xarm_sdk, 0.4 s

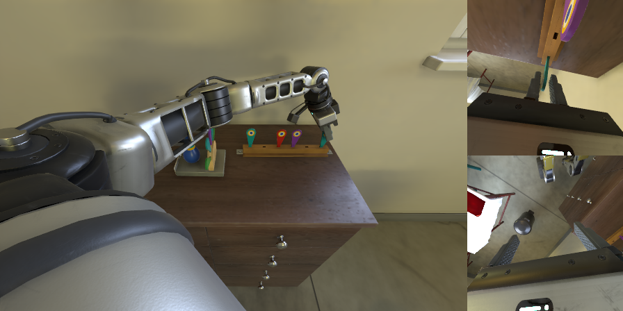R 280 -195 352, 0 0 -100, 0 100 0, 110. L 661 175 80, 35 -36 -87, 72 70 0, 18. Base. Head 45 44. Camera 99 58 446, 52 51 -69, 70 -71 0
right.set_servo_cartesian([280.0, -195.4, 351.6, -180.0, -0.1, 180.0])
right.set_gripper_position(850)
left.set_servo_cartesian([661.4, 174.8, 80.4, -179.9, 29.8, 134.2])
left.set_gripper_position(141)
base.move(0.0, 0.0, 0.0)
head.move(44.5, 43.7)

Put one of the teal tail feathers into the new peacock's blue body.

left.set_servo_cartesian([661.4, 174.7, 80.3, -180.0, 29.8, 134.7])
left.set_gripper_position(2)
head.move(44.4, 43.7)
